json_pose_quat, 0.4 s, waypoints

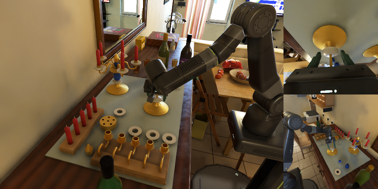R 591 85 72, 0 -50 -86, 100 0 0, 66. Base. Camera 503 825 563, 18 -82 -54, -97 -25 4
{"arm": {"position": [0.591, 0.085, 0.072], "rotation": [0.185, 0.684, 0.681, -0.183], "gripper": 0.066}, "base": [0.000, 0.000, 0.000]}

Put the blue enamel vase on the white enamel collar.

{"arm": {"position": [0.591, 0.109, 0.116], "rotation": [0.180, 0.682, 0.686, -0.178], "gripper": 0.058}}
